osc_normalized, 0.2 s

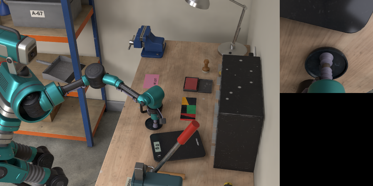R 506 -501 891, 0 0 -100, -100 0 0, 40. Camera -248 -1618 2134, 41 67 -61, 83 -55 -5

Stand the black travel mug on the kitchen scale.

[0.001, 0.001, 0.016, 0.000, 0.000, 0.000, -1.00]
